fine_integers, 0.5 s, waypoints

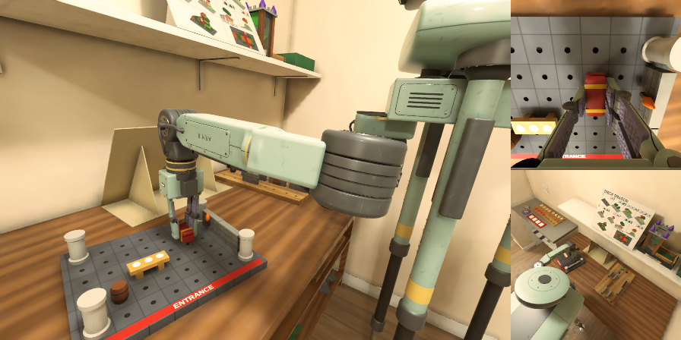R 616 277 49, 0 0 -100, -39 -92 0, 25. Base. Camera 254 662 355, 41 -87 -28, -90 -44 6
61588,27729,4916,-30786,6174,-53,2496,0,0,0

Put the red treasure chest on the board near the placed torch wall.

61582,27713,3772,-30773,6166,-64,0,-3,-20,-1
